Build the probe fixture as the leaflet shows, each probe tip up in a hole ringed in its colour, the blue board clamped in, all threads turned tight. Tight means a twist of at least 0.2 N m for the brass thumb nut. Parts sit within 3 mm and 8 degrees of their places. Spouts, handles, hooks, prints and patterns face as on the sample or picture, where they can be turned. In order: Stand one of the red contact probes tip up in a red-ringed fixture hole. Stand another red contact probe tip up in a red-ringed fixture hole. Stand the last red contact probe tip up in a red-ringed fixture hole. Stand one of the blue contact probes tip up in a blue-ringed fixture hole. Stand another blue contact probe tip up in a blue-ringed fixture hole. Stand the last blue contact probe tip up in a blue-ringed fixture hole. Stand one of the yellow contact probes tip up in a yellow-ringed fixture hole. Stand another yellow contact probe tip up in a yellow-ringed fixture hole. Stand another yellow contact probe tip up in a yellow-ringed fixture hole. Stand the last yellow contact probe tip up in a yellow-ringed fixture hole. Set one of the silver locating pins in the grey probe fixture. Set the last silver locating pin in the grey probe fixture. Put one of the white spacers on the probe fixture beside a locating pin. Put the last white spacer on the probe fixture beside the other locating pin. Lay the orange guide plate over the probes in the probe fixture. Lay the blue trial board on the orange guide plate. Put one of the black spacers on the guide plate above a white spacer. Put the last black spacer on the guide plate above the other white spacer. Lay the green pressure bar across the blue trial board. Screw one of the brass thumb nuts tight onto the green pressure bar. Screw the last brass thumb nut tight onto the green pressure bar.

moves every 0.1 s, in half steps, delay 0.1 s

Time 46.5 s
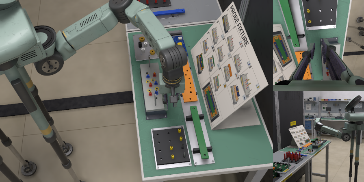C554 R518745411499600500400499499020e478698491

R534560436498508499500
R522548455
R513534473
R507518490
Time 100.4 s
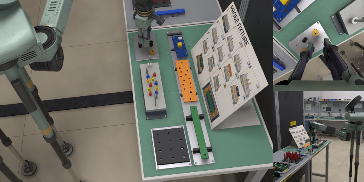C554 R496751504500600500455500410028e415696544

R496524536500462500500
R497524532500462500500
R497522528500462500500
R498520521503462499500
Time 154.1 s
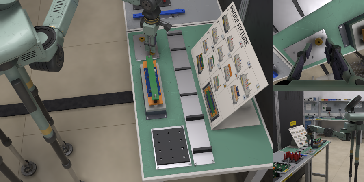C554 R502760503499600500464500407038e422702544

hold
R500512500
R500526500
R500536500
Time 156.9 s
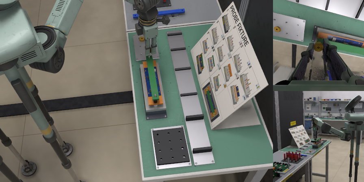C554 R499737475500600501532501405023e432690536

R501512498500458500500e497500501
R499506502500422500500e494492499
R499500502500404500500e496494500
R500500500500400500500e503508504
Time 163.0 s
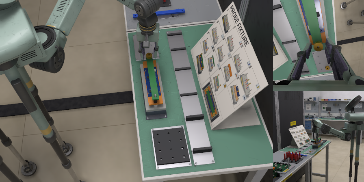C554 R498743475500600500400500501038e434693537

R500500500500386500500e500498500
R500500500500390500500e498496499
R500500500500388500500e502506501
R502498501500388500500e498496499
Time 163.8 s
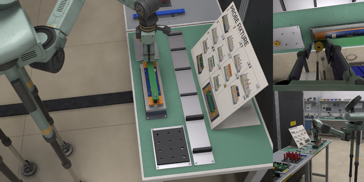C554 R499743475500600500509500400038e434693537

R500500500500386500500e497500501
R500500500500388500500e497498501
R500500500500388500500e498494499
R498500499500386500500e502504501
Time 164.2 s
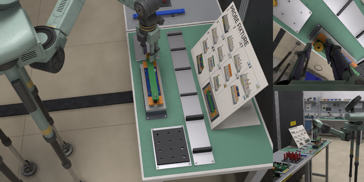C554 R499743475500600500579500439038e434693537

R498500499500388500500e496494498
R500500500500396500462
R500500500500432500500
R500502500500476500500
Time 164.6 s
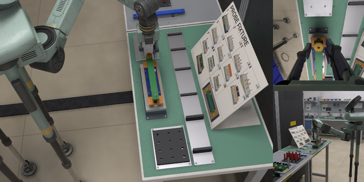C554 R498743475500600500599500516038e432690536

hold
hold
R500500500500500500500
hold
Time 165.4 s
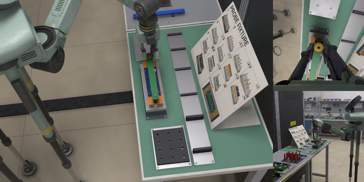C554 R498743475500600500596500527023e432689535

R502500501500610500500
R502500501500612500500
R502500501500612500500
R500500500498614499500e507520504
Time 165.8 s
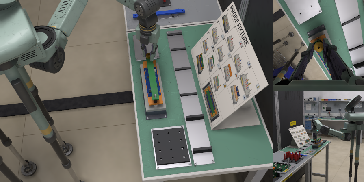C554 R498743475500600500589500455023e436698538

R500500500498614499500
R500500500500614500500e498496499
R500500500500614500500
R500500500500612500500e497498501
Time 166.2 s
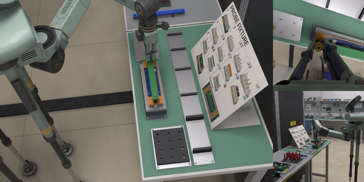C554 R498743475500600500525500403023e437701538

R500500500500612500500e500500500
R500500500500614500500e496492500
R500500500500612500500e502504501
R498500499500614500500e497498501
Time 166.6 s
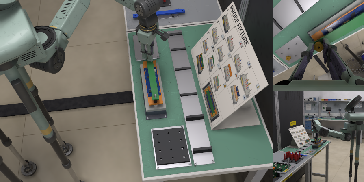C554 R499743475500600500445500416023e437701538

R498500499500614500500e502504501
R498500499500610500500e497496501
R497500501500614500500e499504502
R497500501500614500500e498498499
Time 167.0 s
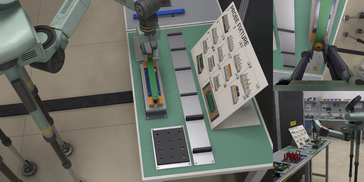C554 R499743475500600500401500484023e437701538

R497500501500612500500e503504499
R497500501500612500500e497498501
R499500502500614500500e502506501
R499500502500616500500e495496502
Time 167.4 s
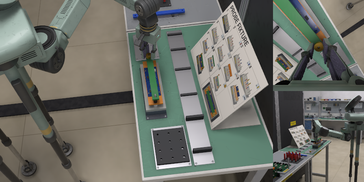C554 R499743474500600500422500562023e437702538

R499500502500612500500e499502502
R499500502501614498500e498496499
R499500502501612498500e499504502
R499500502500604500510
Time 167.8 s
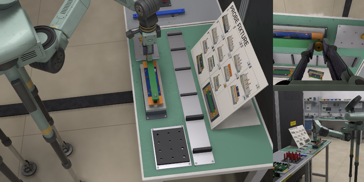C554 R498743474500600500496500600023e437702538

R499500502500568500507
hold
hold
R500500500500492500508
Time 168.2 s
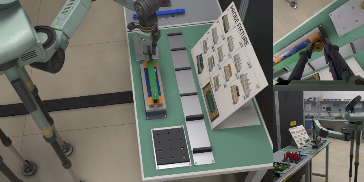C554 R498743475500600500544500590030e439705539

R500500500500454500500
R500500500500412500500
R500498500500394500500
R500498500500388500500
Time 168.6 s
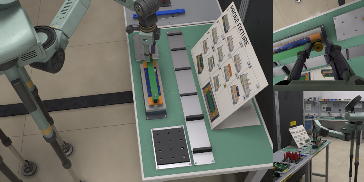C554 R498743475500600500512500599038e437702538

R500500500500386500500e479448488
R500500500500386500500e490474493
R500500500500386500500e498494499
R503500499497386501500e501506503
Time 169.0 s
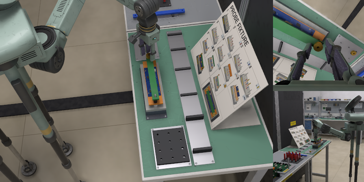C554 R498743475500600501435500576038e434693537

R500500500498386499500e498496499
R500500500500390500500e498498499
R500498500500390500500e502504501
R500500500500388500500e500500500
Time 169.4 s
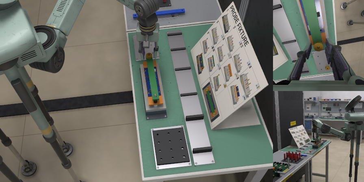C554 R498743475500600500400500501038e434693537

R500500500500386500500e500498500
R500500500500386500500e498496499
R500500500500390500500e502506501
R499500502500388500500e500502500
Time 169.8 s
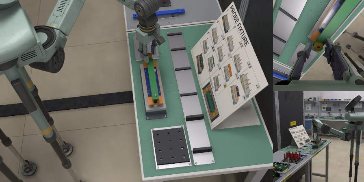C554 R498743475500600500432500427038e434693537

R500500500500388500500e502502501
R500498500500386500500e498494499
R500500500500386500500e498496499
R499500502500386500500e499504502
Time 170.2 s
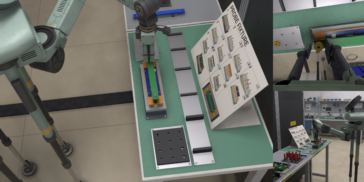C554 R498743475500600500508500400038e434693537

R500500500498388499500e499502502
R500500500500386500500e500500500
R500500500500386500500e499494497
R500500500500388500500e502504501
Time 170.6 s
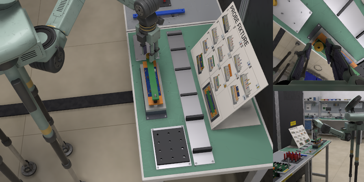C554 R498743475500600500580500440038e433693537

R500500500500388500500e496492498
R500500500500396500462
R500500500500434500500
R500502500500476500500
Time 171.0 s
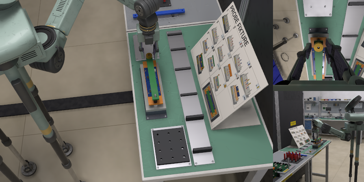C554 R498743475500600500599500517038e432690536

hold
R500500500
hold
hold
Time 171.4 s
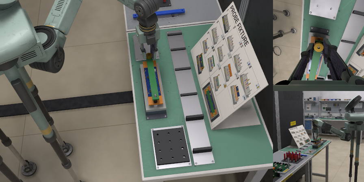C554 R498743475500600500596500527024e432689535

hold
hold
R502500501500546500500
R502500501500594500500e517546515
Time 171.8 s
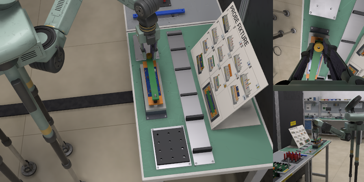C554 R498743475500600500596500527023e432689535

R502500501498614499500
R500500500498610499500
R500500500500610500500
R500500500500614500500e510520503
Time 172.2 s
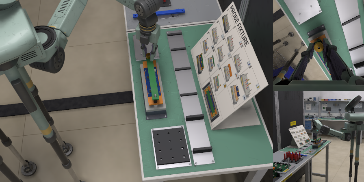C554 R498743475500600500589500455023e436698538

R500500500500612500500
R500500500500614500500e500498500
R500500500500612500500e500500500
R498500499500612500500e496494500
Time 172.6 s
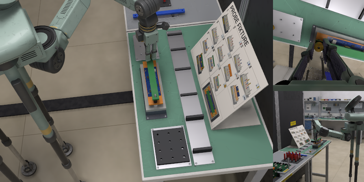C554 R499743475500600500525500403023e437702538

R498500499500614500500e499504502
R498500499500612500500e497496501
R497500501500614500500e502506501
R497500501500612500500e498498499
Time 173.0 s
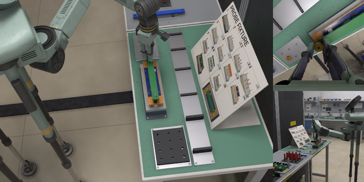C554 R499743475500600500445500417023e437701538

R497500501502612501500e500500500
R497500501502612501500e498494499
R497500501500612500500e502504501
R499500502500612500500e497496501
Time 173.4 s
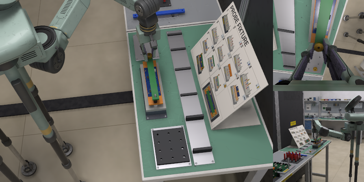C554 R499744474500600500401500485023e437702538

R499500502500614500500e500502500
R499500502503614499500e498496499
R499500502501614498500e503504499
R498500504500610500500e497498501
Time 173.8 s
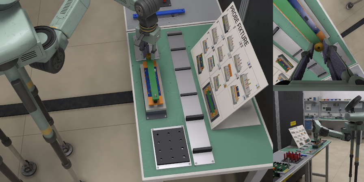C554 R498744474500600500423500564023e437702538

R499500502500610500500e500502500
R499500502500614500500e496494500
R501500503501614498500
R501500503501606498510e507520504
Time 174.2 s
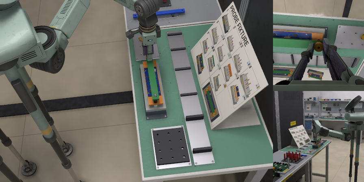C554 R498744474500600500495500600023e437702538

R501500503500568500507
hold
hold
R500500500500492500508
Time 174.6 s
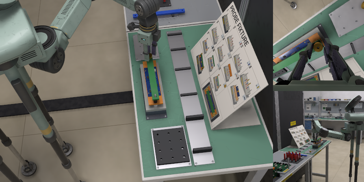C554 R498744475500600500544500590030e438705539

R500500500500454500500
R500500500500412500500
R501498498500390500500
R498500499500388500500
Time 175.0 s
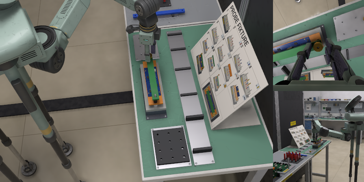C554 R498744475500600500512500599038e437701538

R500500500500388500500
R500500500500386500500e489478495
R500498500500388500500e496492498
R500500500500390500500e502502501
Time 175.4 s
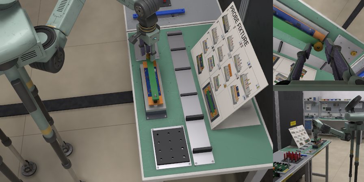C554 R498744475500600500434500575038e434693537

R500500500500388500500e498496499
R500500500500388500500e500500500
R502498501500386500500e501504503
R500500500498388499500e497500501
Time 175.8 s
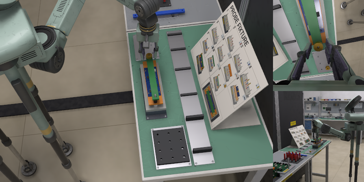C554 R498743475500600501400500502038e434693537

R500500500500386500500e497498501
R500500500500388500500e498496499
R501500498500388500500e502504501
R500500500500386500500e500502500
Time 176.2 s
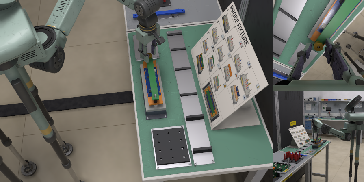C554 R498743475500600500431500427038e434693537

R500500500500388500500e502504501
R499500502500388500500e497496501
R500500500500390500500e497498501
R500500500500386500500e502504501
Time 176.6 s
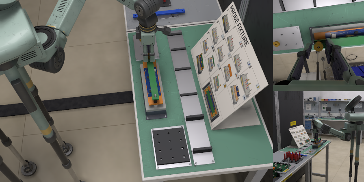C554 R498743475500600500508500400038e434693537

R500500500500386500500e500502500
R500500500500388500500e501506503
R500500500500388500500e498496499
R500500500500390500500e500498500
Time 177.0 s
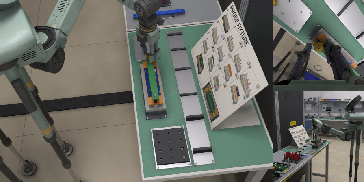C554 R498743475500600500580500440038e434694537

R500498500500386500500e495488497
R500500500498394499462
R500500500500434500500
R500502500
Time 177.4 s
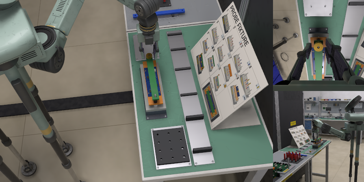C554 R498743475500600500598500517036e432690536

R500502500
hold
hold
R500502500500546500500
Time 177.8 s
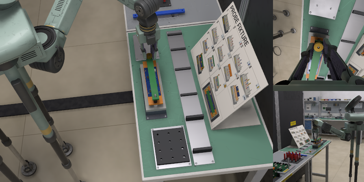C554 R498743475500600500596500527023e432689535

R500502500500592500500e518546513
R500502500500612500500
R500502500500616500500
R500502500500614500500
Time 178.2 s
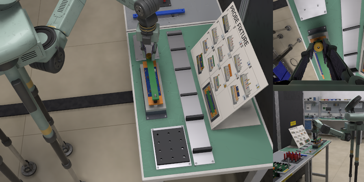C554 R498743475500600500597500474023e435696537

R500502500500612500500e509520504
R500502500500614500500
R500502500500612500500e497498501
R499502502500614500500
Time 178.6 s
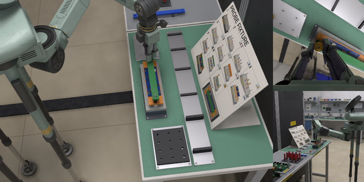C554 R499743475500600500545500411023e437702538

R499502502500614500500e496496500
R499502502500612500500
R499502502500612500500e498496499
R499502502500614500500e500500500
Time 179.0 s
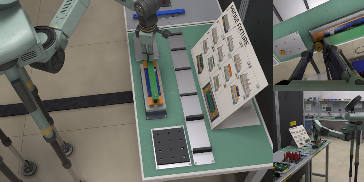C554 R499743475500600500464500407023e437702538

R499502502500610500500e498494499
R499502502500612500500e502504501
R499502502500612500500e498498499
R499502502501612498500e503506499
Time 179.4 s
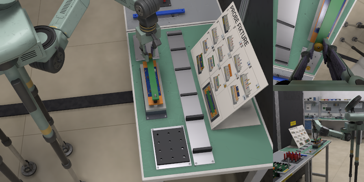C554 R499744474500600500406500465023e437702538

R499502502501610498500e497498501
R499502502500612500500e503502499
R499502502500612500500e498496499
R499502502501612498500e500504500
